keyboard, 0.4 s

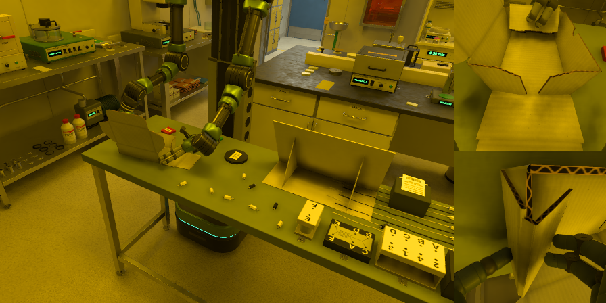R -423 722 1237, 18 86 -48, 95 -28 -16, 39, tips 0 -28 129, 12 33 130, -12 23 129. L -217 719 1167, -80 52 30, 37 2 93, 126, tips 0 102 128, 12 -102 129, -12 -102 129. Base. Camera 1608, 2 52 85, 100 -4 0

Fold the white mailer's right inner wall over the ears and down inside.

R> x16 L> a27 f7 w11 thumb 0 -3 2 index 0 3 2 middle 0 3 2
